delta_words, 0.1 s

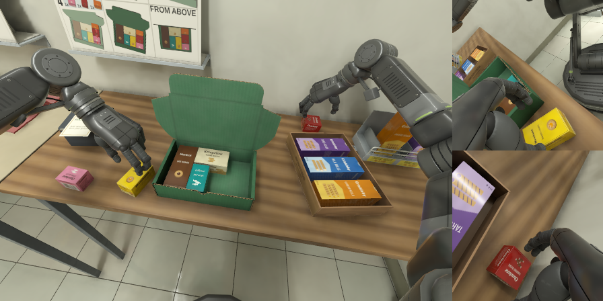R 350 387 557, 31 92 24, -95 27 17, 77, tips 15 1 125, 24 93 125, 7 93 126, -10 40 66, -21 39 59. L -214 378 292, 3 100 -2, -91 4 41, 61, tips 15 -9 124, 24 -84 126, 7 -85 126, -10 -40 66, -21 -39 60. Base. Head -22 39. Camera 466, 4 74 68, 100 -6 0

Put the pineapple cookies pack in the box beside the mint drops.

R right 1 down 2 away 6 tipaway 1 tipright 1 open 1i500500500m500500500r500500500l499500500 L right 0 open 1t500500500i500500500m500500500r500500500l500500500 B500500500
